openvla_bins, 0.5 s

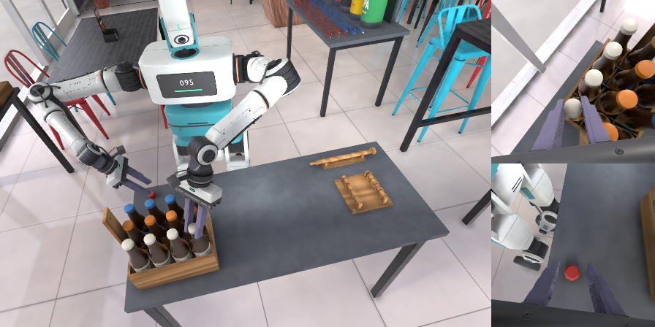R -404 97 1145, 55 49 68, 20 71 -68, 48. L -152 196 815, -17 88 43, -82 -37 43, 29. Base. Camera 936, -7 -68 -73

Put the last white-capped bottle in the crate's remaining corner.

128 128 128 128 128 128 96 128 132 131 128 128 129 96 128 128 128
